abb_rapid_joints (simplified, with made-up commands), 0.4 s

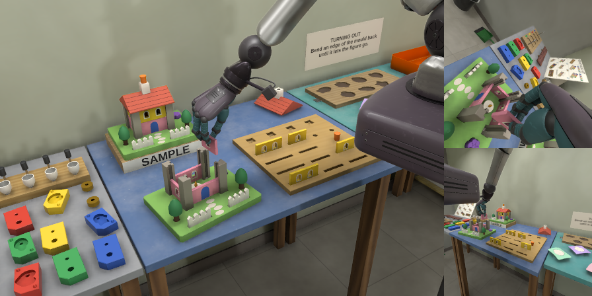R joints 25 64 44 106 -47 3 -49, 522 181 152, 28 -4 -96, 13 99 -1, 4, tips 15 36 125, 24 54 126, 7 55 126, -10 41 59, -21 41 54. Torso joints 860. Base. Camera -181 748 671, 64 -56 -52, -67 -74 -4
MoveAbsJ [24.5,63.8,44.3,105.8,-46.9,2.9,-48.8], v10, fine, tool0;
g_MoveTo 3.7;
Set_thumb [14.9,35.9,124.7];
Set_index [23.9,54.3,125.5];
Set_middle [6.9,54.8,125.7];
Set_ring [-9.6,41.3,59.3];
Set_little [-21.3,40.6,53.5];
Set_torso [860.5];
Set_base [0.0,0.0,0.0];

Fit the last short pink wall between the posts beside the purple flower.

MoveAbsJ [24.4,65.0,44.1,105.3,-47.4,2.5,-49.4], v20, fine, tool0;
g_MoveTo 0.0;
Set_thumb [16.9,43.9,122.7];
Set_index [22.9,51.3,124.5];
Set_middle [6.1,50.2,123.8];
Set_ring [-9.7,41.5,59.1];
Set_little [-20.9,40.6,53.5];
Set_base [0.0,-0.1,0.0];
